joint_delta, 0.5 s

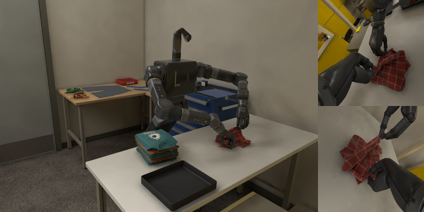R joints 62 22 -86 79 78 -40 -20, 475 29 813, 2 4 -100, 30 95 4, 2, tips 17 45 118, 21 60 123, 4 65 123, -13 67 122, -28 69 110. L joints 71 55 -87 107 72 -44 5, 460 164 906, 0 0 -100, -65 76 0, 0, tips 18 -46 121, 23 -59 126, 4 -55 124, -13 -52 122, -28 -53 109. Torso joints 341. Base. Camera 1322 -1121 1482, -77 57 -29, 59 81 2

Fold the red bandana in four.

R501490501490500499500498t500503501i500495500m500493500r500491500l500492500 Lt500486493i498516494m500505498r500500500l500500500 B500500500
